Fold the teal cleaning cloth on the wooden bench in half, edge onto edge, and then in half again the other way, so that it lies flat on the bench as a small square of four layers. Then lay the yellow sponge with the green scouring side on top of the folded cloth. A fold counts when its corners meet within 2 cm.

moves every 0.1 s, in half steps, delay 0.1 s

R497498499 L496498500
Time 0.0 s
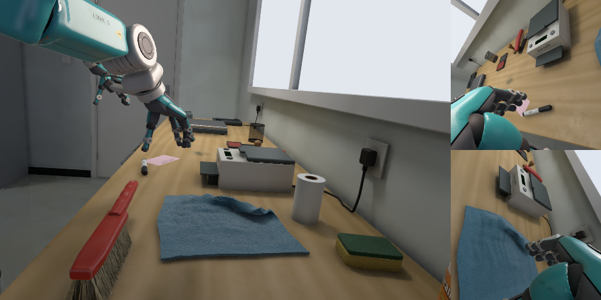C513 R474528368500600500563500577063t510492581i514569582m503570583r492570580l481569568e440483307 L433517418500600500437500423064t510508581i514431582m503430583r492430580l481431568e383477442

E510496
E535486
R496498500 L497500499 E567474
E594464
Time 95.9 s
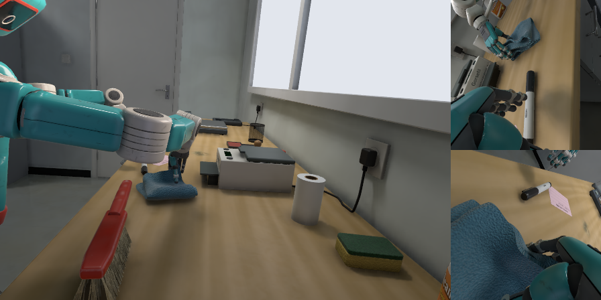C513 R469564429504599487466513593063t510494582i514568582m503568583r491565581l480564570e465524365 L422557474500600500417500556064t510508581i514432582m503430583r491430581l482433568e366522454

Rt500502501i500499500
hold
hold
hold
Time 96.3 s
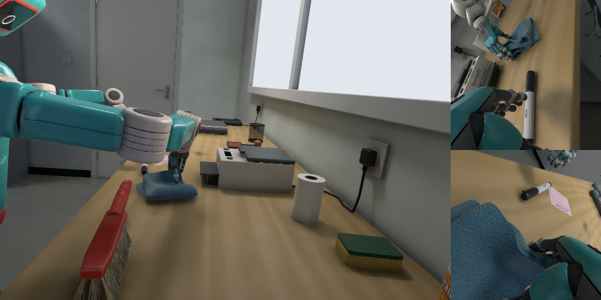C513 R469564429504599488466513593063t510494582i514567583m503567582r492567581l481566569e465524365 L422557474500600500417500556064t510508581i514432582m503430583r491430581l482433568e366522454

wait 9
Rt500504500i500494500m500495500r500496500l500499501
hold
R496498499t500504500m500495500l500498501
R496498501t500504500i500495500m500495500r500496500l500497502
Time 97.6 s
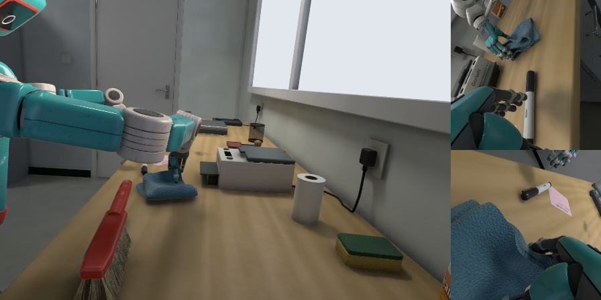C513 R469564429504599488466513593054t510499582i514561583m503563582r492564581l481565569e465524365 L422557474500600500417500556064t510508581i514432582m503430583r491430581l482433568e366522454

Rt500504500i500495500m500495500l500496502
R496500499t500504500i500495500m500495500r500496500
R496500499t500504500i500495500m500495500r500496500l500495501
Rt500504500i500495500m500495500r500496500l500495501
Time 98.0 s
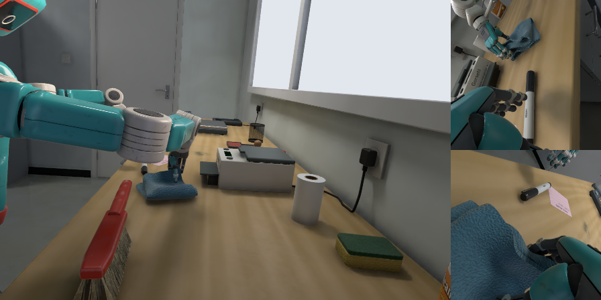C513 R469564430504599488466513593044t510503582i514556583m503557583r492559581l481561571e465524366 L422557474500600500417500556064t510508581i514432582m503430583r491430581l482433568e366522454

R498498500t500504500i500495500m500495500r500496500l500494500
R496498501t500504500i500495500m500495500r500496500l500495500
Rt500504500i500495500m500495500r500496500l500495500
Rt500504500i500495500m500495500r500495500l500494500
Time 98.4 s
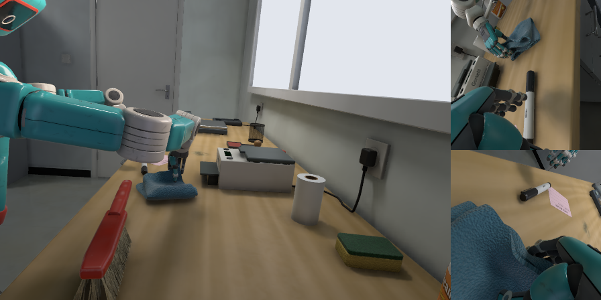C513 R469564430504599488466513593033t510508582i514550583m503551583r492554581l481553572e464524366 L422557474500600500417500556064t510508581i514432582m503430583r491430581l482433568e366522454

Rt500504500i500495500m500495500r500495500l500495500
Rt500504500i500495500m500495500r500494500l500495500
Rt500505500i500495500m500495500r500494499l500495500
Rt500505500i500495500m500495500r500494499l500495500
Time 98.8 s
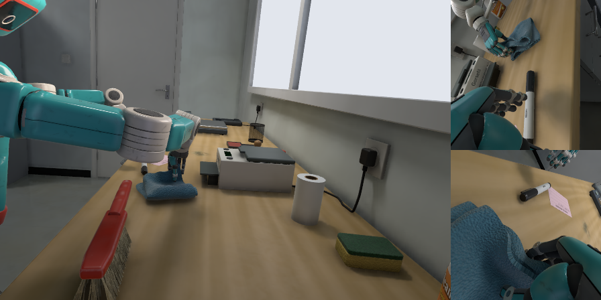C513 R469564430504599488466513593022t510512582i514544583m503545583r492548581l481547572e464524367 L422557474500600500417500556064t510508581i514432582m503430583r491430581l482433568e366522454

Rt500505500i500495500m500495500r500494500l501495500
Rt500506500i500495500m500495500l501495500
Rt500505500i500495500m500495500r500495500l500495500
Rt500506500i500494500m500495500r500495500l500495500
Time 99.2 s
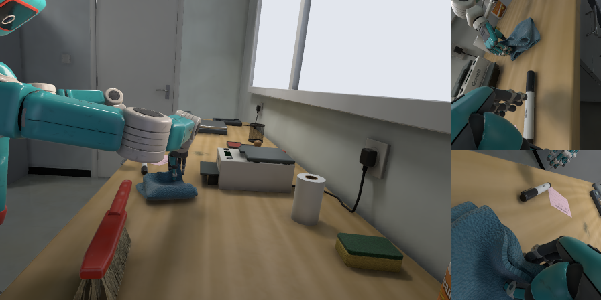C513 R469564430504599488466513593011t510518582i514538583m503539583r492542581l482541572e464524367 L422557474500600500417500556064t510508581i514432582m503430583r491430581l482433568e366522454

Rt500506500i500494499m500495500r500495500l500495500
Rt500507499i500493498m500494499r500495500l500495500
R498490498500498500500t500509499i500493498m500493499r500495500l500495500
R499482494500496500500t500505499m500493499r500494500l501495500
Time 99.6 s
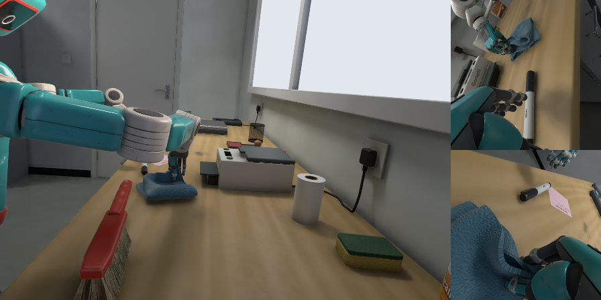C513 R469564430504599487466513593006t510519583i514534583m503535584r492535581l481535572e464524367 L422557474500600500417500556064t510508581i514432582m503430583r491430581l482433568e366522454

R502474488504498501500t500506499i499495499r500494500l501496500
R506470481508500501500t502526490i498488495m501492496
R507468475511500504500t505541475i497481488m501488492
R510468469511500504500t509547461i496475482m502484489
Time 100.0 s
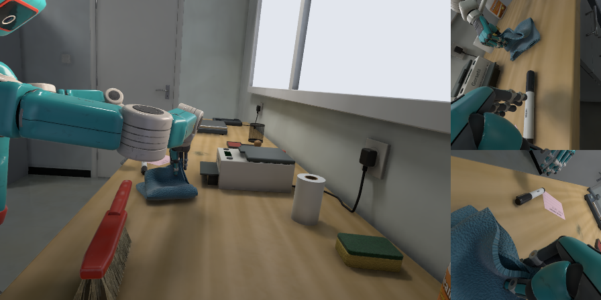C513 R470558428503600491465509593004t510519584i514532583m503534585r492530581l482530572e465522364 L422557474500600500417500556064t510508581i514432582m503430583r491430581l482433568e366522454

R513472466513500505500
R513478464513500505500
R512486468509500504500
R509490473506500503500t508543462
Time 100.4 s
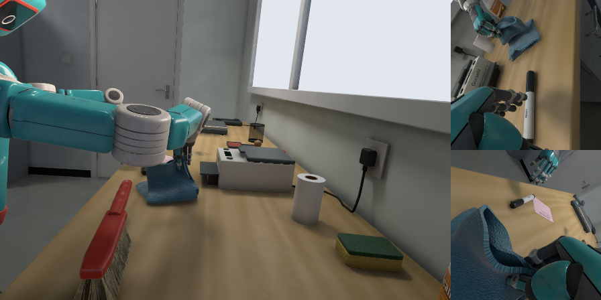C513 R473553421500600501464499593002t511522583i514534583m502534585r492530581l482530572e466522355 L422557473500600500417500556064t510508581i514432582m503430583r491430581l482433568e366522454

R503494484
hold
hold
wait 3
R490504508496500497500
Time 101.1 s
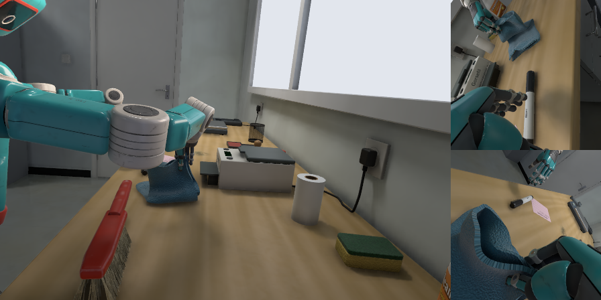C513 R474552418499600502464498593002t511522583i515534583m502534585r492530581l482530572e466521351 L422557473500600500417500556064t510508581i514432582m503430583r491430581l482433568e366522454

R485512517493500497500
R483518523489498496500
R485524526485496493500
R485526526481496490500
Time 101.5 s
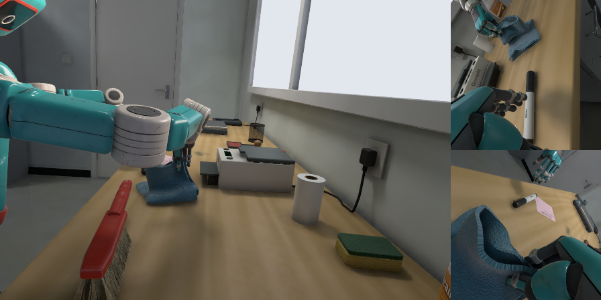C513 R472555422501600497464503593002t511522583i514534583m502534585r492530581l482530572e466522356 L422557473500600500417500556064t510508581i514432582m503430583r491430581l482433568e366522454

R486528522479496492500t508544462i495473481e492496553
R489522514483496493500
R493516507491498494500
R496508501496500497500
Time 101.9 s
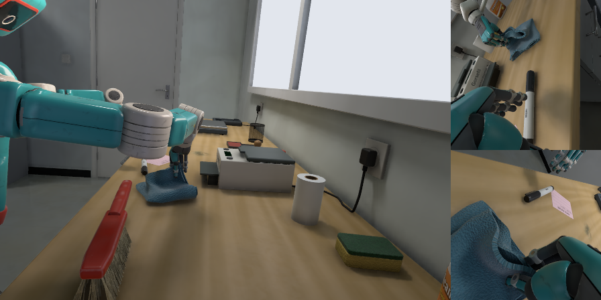C513 R470561426507598483461518590002t511521583i515533583m502533584r492530581l482530572e465522365 L422557474500600500417500556064t510508581i514432582m503430583r491430581l482433568e366522454

hold
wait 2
R496500497t508544463i495474482
Rt504535480i498485492m501495495r498508502l497507502
R499500496t500506499i500509502m500517501r497525502l495522502
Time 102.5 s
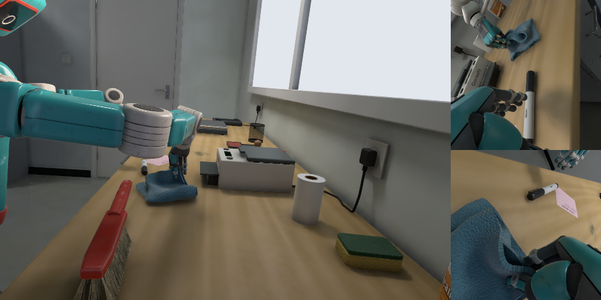C513 R470562427508598482461520590002t511521583i515533583m502533584r492529581l482530572e465522366 L422557474500600500417500556064t510508581i514432582m503430583r491430581l482433568e366522454

R499500496t499477500i500529501m500528500r498532500l498532498
R497500495t499470498i500533498m501530498r501528498l501526496
Rt500469497i499527496
Rt500487498i499511498r503508498l502507497
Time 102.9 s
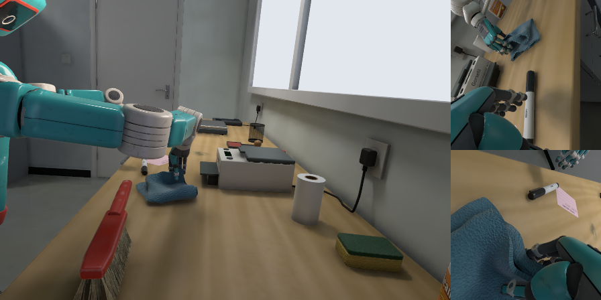C513 R470562426508598482462520590041t510507584i515557585m502558585r489560582l479559572e465522366 L422557474500600500417500556064t510508581i514432582m503430583r491430581l482433568e366522454

Ri500501500m500502500l502505498
Rt500502501
R498500500
R496500501
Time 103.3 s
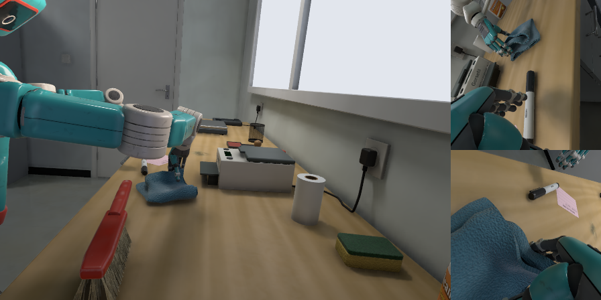C513 R470562426508598482462520590063t510494582i514568583m503567583r492567580l481566569e465522365 L422557474500600500417500556064t510508581i514432582m503430583r491430581l482433568e366522454

R495498503
R495498503
R493498503
R493498505
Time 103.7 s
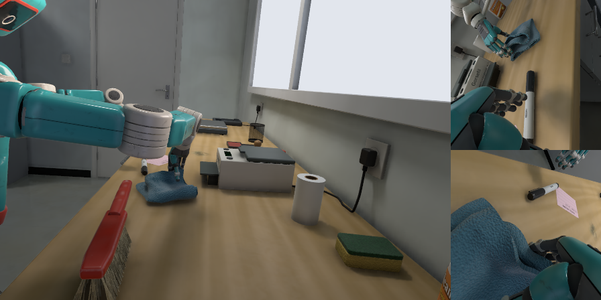C513 R470562427508598482461520590062t510495582i514567583m503567583r492568580l482567569e465522366 L422557474500600500417500556064t510508581i514432582m503430583r491430581l482433568e366522454

R495498505
R493498507
R492496509
R492496509
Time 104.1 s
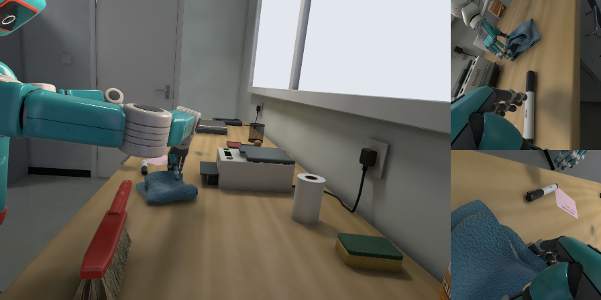C513 R469562429508598482461520590062t510495582i514567583m503567583r492568580l482567569e464522368 L422557474500600500417500556064t510508581i514432582m503430583r491430581l482433568e366522454

R492496509
R490496510
R492496509
R493496507
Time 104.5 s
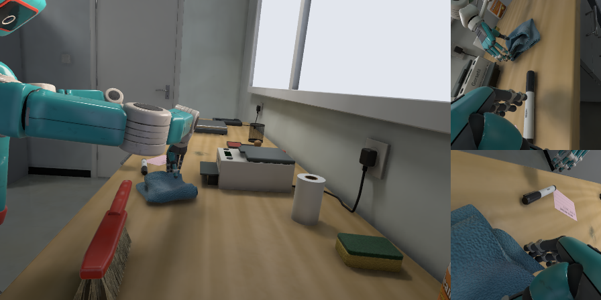C513 R468562432508598482462520590062t510495582i514567583m503567583r492568580l482567569e463522371 L422557474500600500417500556064t510508581i514432582m503430583r491430581l482433568e366522454

R493496505
hold
hold
hold
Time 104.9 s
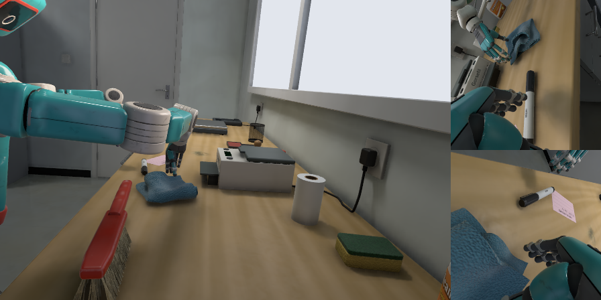C513 R467561433508598482462520590062t510495582i514567583m503567583r492568580l482567569e463522372 L422557474500600500417500556064t510508581i514432582m503430583r491430581l482433568e366522454

R496498501494496497500t500511500i500489500m500489500r500488500l500492503
R493498507487492492500
R492496513482488486500t500510499i500491499m500489499r500489500l500492503
R489494516479484482500t500508499i500492499m500488499r500489500l500485501
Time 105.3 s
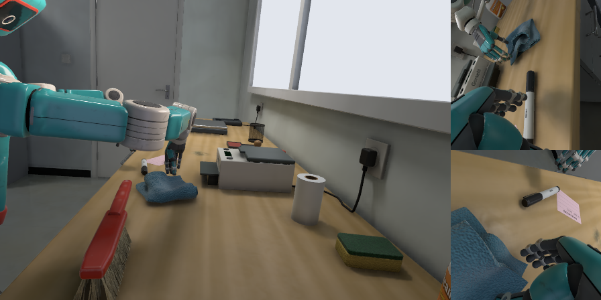C513 R467561434513596476459527587042t510505583i514556583m503557583r492557580l482560571e462521375 L422557474500600500417500556064t510508581i514432582m503430583r491430581l482433568e366522454

R489496516477482479500t500512500i500489500m500488500r500488500
R487496516477482479500t500508500i500492500m500494500r500494500l500494499
R490502512479484480500t501514497i500494499m500499499r500496500l500498500
R490510508483488481500t500503500i500496500m500497500r500497500l500498500
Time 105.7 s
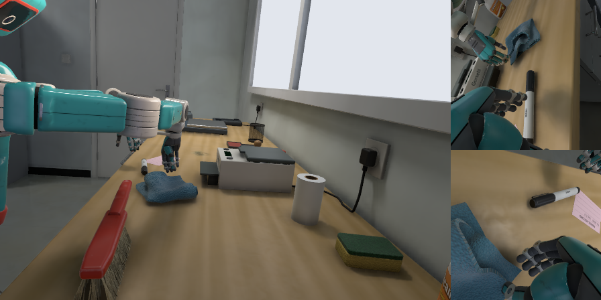C513 R465561439530588463454547575021t510515582i514546583m503546583r492546581l481548572e456518386 L422557474500600500417500556064t510508581i514432582m503430583r491430581l482433568e366522454

R491514506485488483500t500505499i500496499m500498500
R491514504485490483500t502519492i499488496m500493498
R493514503486490485500t500505499i500497499m500499499
R494514499490492488500t502517492i500490497m500494498
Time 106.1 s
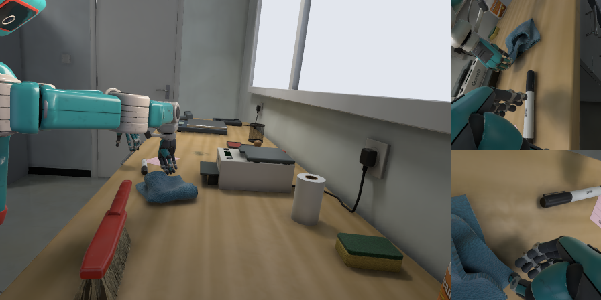C513 R464563441545578456455562565001t511529578i513538580m503542581r492543581l481545572e449519394 L422557474500600500417500556064t510508581i514432582m503430583r491430581l482433568e366522454

R495514495496496491500t499497502i500501501m500500501
R497514493499498496500t499489504i500505502m500501502
R500512492m500503502
R500510490
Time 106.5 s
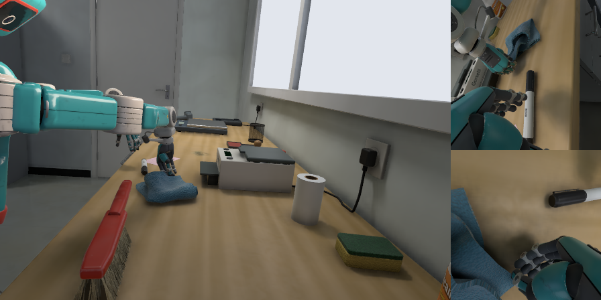C513 R464567442550574455456566561006t510525581i514540582m503542582r492543581l481545572e445520397 L422557474500600500417500556064t510508581i514432582m503430583r491430581l482433568e366522454

R498506489
hold
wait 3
R500500490
R500500488
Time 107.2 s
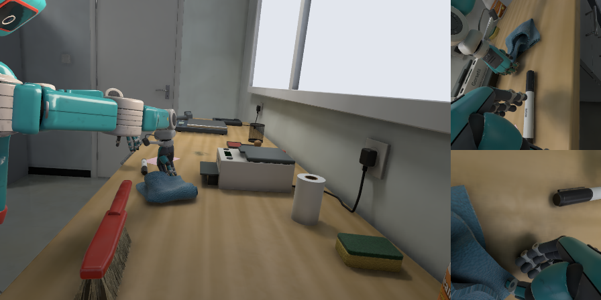C513 R465568441550574455456566561013t510519582i514542583m503543583r492543581l481545572e445521396 L422557474500600500417500556064t510508581i514432582m503430583r491430581l482433568e366522454

R503500484
R505500483
R507500483
R507500483
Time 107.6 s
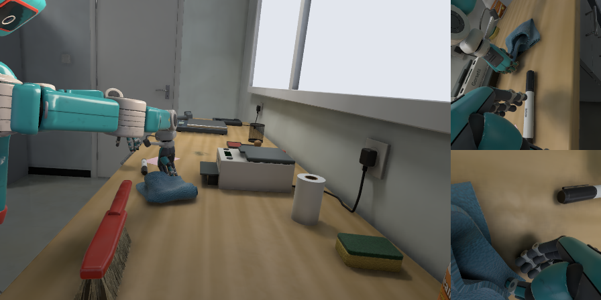C513 R466568440550574455456566561013t510519582i514542583m503542583r492543581l481545572e447521395 L422557474500600500417500556064t510508581i514432582m503430583r491430581l482433568e366522454

hold
R500498490
Rm500502500
hold
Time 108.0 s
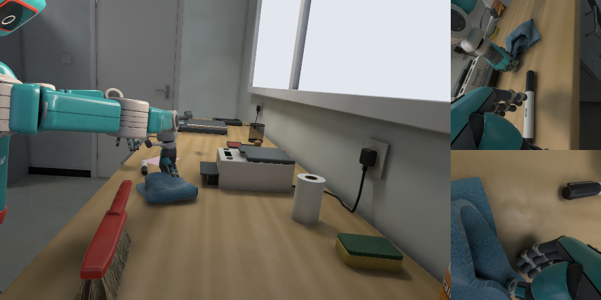C513 R467568438550574455456566561013t510519582i514542583m503542582r492543581l481545572e449521393 L422557474500600500417500556064t510508581i514432582m503430583r491430581l482433568e366522454

hold
hold
R498500491m500502501
R498500489
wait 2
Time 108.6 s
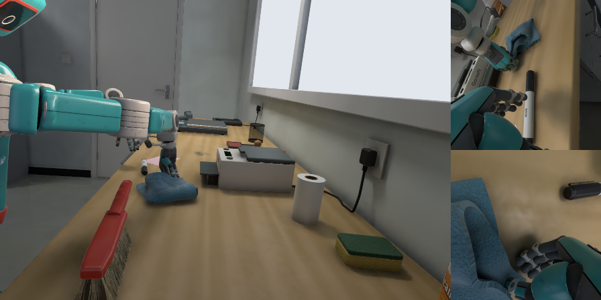C513 R467568438550574455456566561013t510519582i514542583m502543582r492543581l481545572e449521393 L422557474500600500417500556064t510508581i514432582m503430583r491430581l482433568e366522454

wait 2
R497496493t500505500i500495500m500496500r500494500l500495500
R495494493
R495492493m500495500l501495500
R497490493t502517493i499491496m500495498r500495500l501494500
R499488494t505530481i499483492m501491496r500495500l500494500
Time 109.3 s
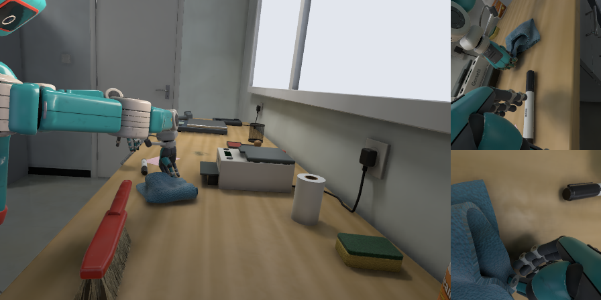C513 R467568438550574455456566561005t510524582i514538583m502539583r492538581l481540572e450521392 L422557474500600500417500556064t510508581i514432582m503430583r491430581l482433568e366522454

R500486492t500497501i500501501m500500501r500501500l500499500
R502486490t500492503m500502502l500503500
R502490490l500503500
R500494492m500501500l500502500
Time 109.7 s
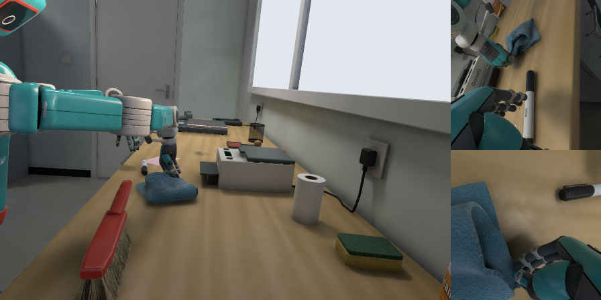C513 R467565437550574455456566561000t510529581i514537583m503537583r492537581l482537572e450520392 L422557474500600500417500556064t510508581i514432582m503430583r491430581l482433568e366522454

hold
hold
R491492502503500505500
R486484510508502510500
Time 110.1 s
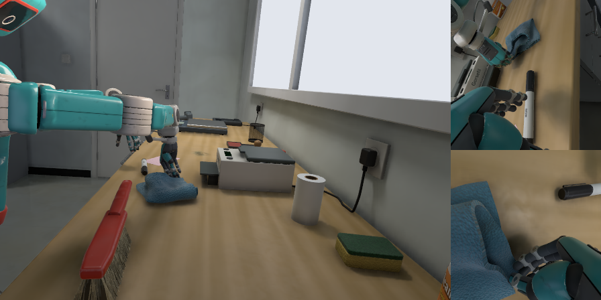C513 R467565437550574455456566561003t510525582i514537583m503537583r492538581l482539572e451519391 L422557474500600500417500556064t510508581i514432582m503430583r491430581l482433568e366522454

R486478508512504512500
R489478504512508514500
R494482501510508514500
R494488497508504510500
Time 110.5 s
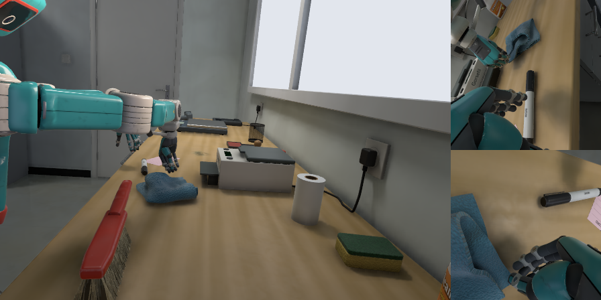C513 R465561440542581459453558567003t510525582i514537583m503537583r492538581l482539572e451518392 L422557474500600500417500556064t510508581i514432582m503430583r491430581l482433568e366522454

R497492495
hold
hold
hold
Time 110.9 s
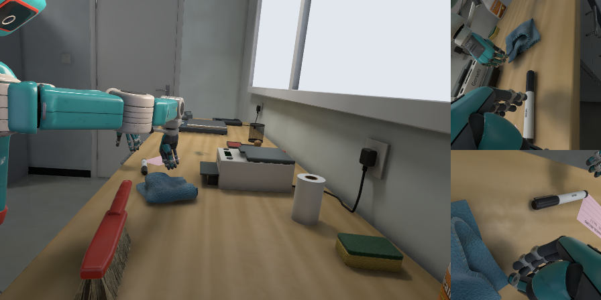C513 R465559440537584461452553570003t510525582i514537583m503537583r492538581l482539572e451518391 L422557474500600500417500556064t510508581i514432582m503430583r491430581l482433568e366522454

R497502495500506498500t500488500i500512500m500512500r500511500l500510500
R497506495501512496500t500481500i500519500m500516500r500516500l500517500
R499508496499516494500m500515500l500514500
R499510494500518492500m500509500r500510499l501508499
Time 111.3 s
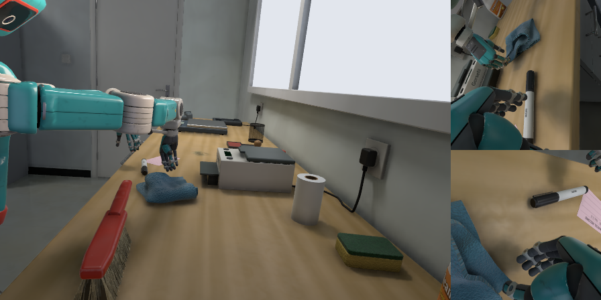C513 R465560441537584459457554572028t510512582i514550583m503549583r492550581l481551573e451518391 L422557474500600500417500556064t510508581i514432582m503430583r491430581l482433568e366522454

R499510494500516492500l500504499
R501508492499512494500
R500508492501510496500l500502500
R500506490501508496500
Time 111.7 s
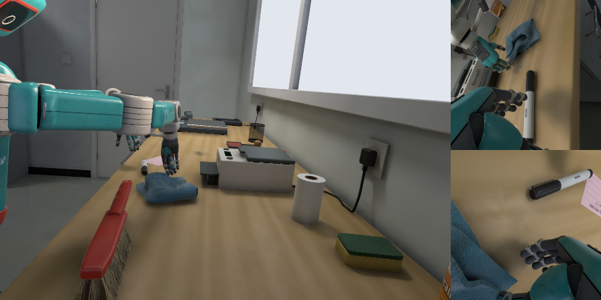C513 R465563440536582455468556576040t510506582i514556583m503555583r492556580l481557572e451519391 L422557474500600500417500556064t510508581i514432582m503430583r491430581l482433568e366522454

R500506490499506496500
R502506490498506498500
R502506490498506498500
R500506490500506498500
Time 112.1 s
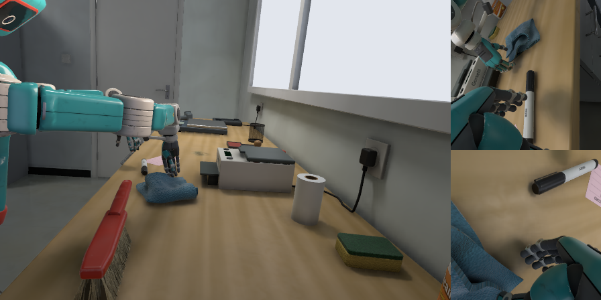C513 R466564439536580452473558577040t510506582i514556583m503555583r492557580l482558572e451520391 L422557474500600500417500556064t510508581i514432582m503430583r491430581l482433568e366522454

R500504492500504498500
hold
R497498493
hold
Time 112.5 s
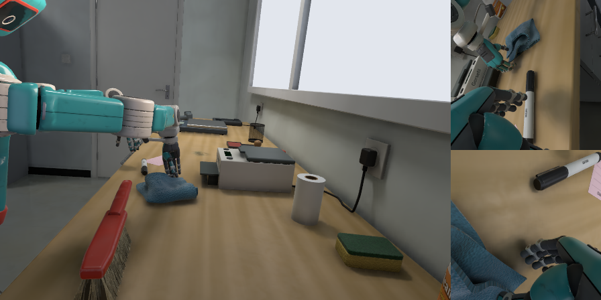C513 R466565439536580451476558578040t510506582i514556583m503555583r492557580l482558572e452520391 L422557474500600500417500556064t510508581i514432582m503430583r491430581l482433568e366522454

hold
R500500492
R500502488
R503502484
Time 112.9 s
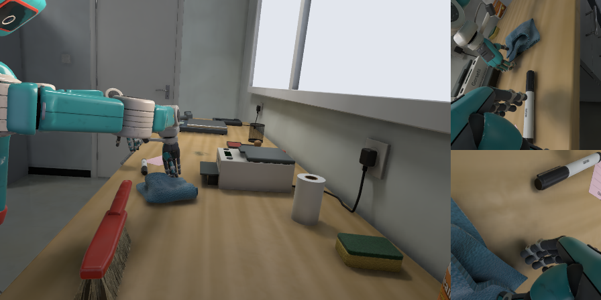C513 R467565438535580451476558578040t510506582i514556583m503555583r492557580l482558572e452520390 L422557474500600500417500556064t510508581i514432582m503430583r491430581l482433568e366522454

R503500484
R503498486
R503498486
R503496486
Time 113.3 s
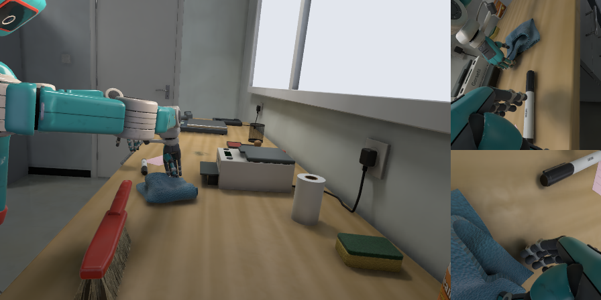C513 R468566436536580451476558578040t510506582i514556583m503555583r492557580l482558572e454520388 L422557474500600500417500556064t510508581i514432582m503430583r491430581l482433568e366522454

R501494486
R503492486
R502494488
R500496492
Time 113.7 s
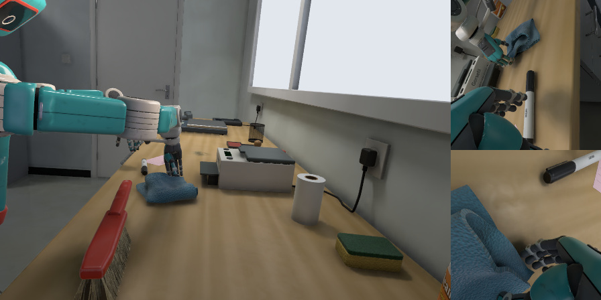C513 R469565434535580451476558578040t510506582i514556583m503555583r492557580l482558572e456520386 L422557474500600500417500556064t510508581i514432582m503430583r491430581l482433568e366522454

hold
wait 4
R498498498
hold
hold
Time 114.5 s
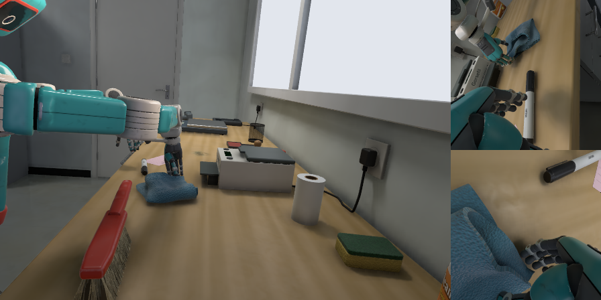C513 R469564434535580451476558578040t510506582i514556583m503555583r492557580l482558572e456520385 L422557474500600500417500556064t510508581i514432582m503430583r491430581l482433568e366522454

hold
R493500503t500506500i500496500m500495500r500495500l500495500
R488500512
R487500516i500496500m500495500r500495500l500495500
R489498514t500504500i500495500m500496500r500495500l500496500
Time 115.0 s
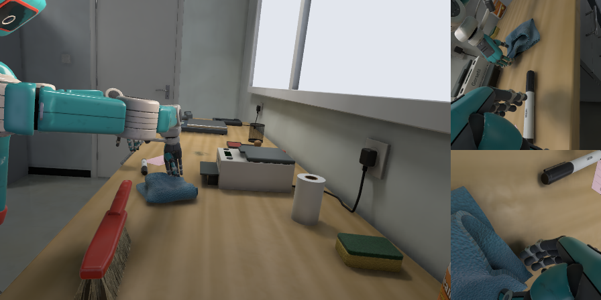C513 R468565436536580451476558578033t510509582i514553583m503552583r492553580l482554572e454520387 L422557474500600500417500556064t510508581i514432582m503430583r491430581l482433568e366522454

R491492515t500506499i500496499m500498499r500494500l500494500
R492486513t502521494i500488497m500494498r500494500
R495482507t501508499i500495499m500497499r500494500l500495500
R498482502t502518493i500488497m500493498r500502500l500502500
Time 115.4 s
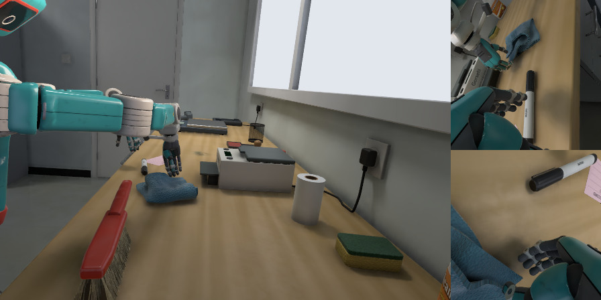C513 R466563440535580451476558578019t510518581i514547582m503548582r492547580l482548572e450519392 L422557474500600500417500556064t510508581i514432582m503430583r491430581l482433568e366522454

R498488498t499489503i500505502m500502502
Rm500503502
Ri500508502
Rm500502500
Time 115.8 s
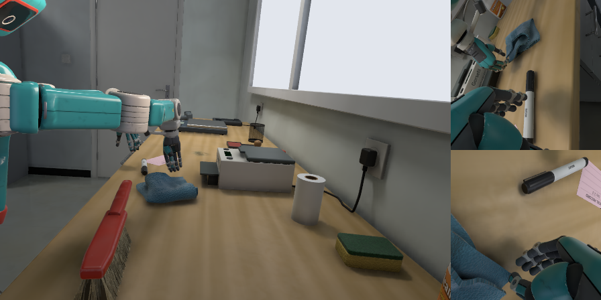C513 R466561441535580451476558578015t510520581i514545583m503546583r492548580l482549572e449518393 L422557474500600500417500556064t510508581i514432582m503430583r491430581l482433568e366522454

hold
hold
R498498491
hold
R498498491
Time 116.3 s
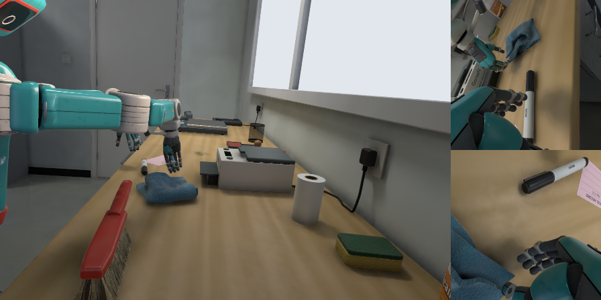C513 R466561441535580451476558578024t510514582i514548583m503548583r492549580l482549572e449518393 L422557474500600500417500556064t510508581i514432582m503430583r491430581l482433568e366522454

hold
hold
hold
R502498488498494502500t500498500i500502500m500501500r500501500l500502500
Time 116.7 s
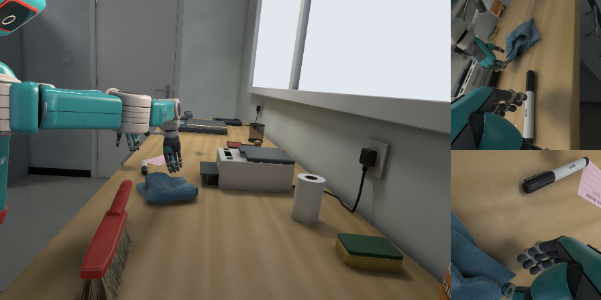C513 R466561441535580451476558578024t510514582i514548583m503548583r492549580l482549572e450518393 L422557474500600500417500556064t510508581i514432582m503430583r491430581l482433568e366522454

R507498483495488503500
R512500478493482507500m500501500l500501500
R515500474493480507500
R512502478493484505500
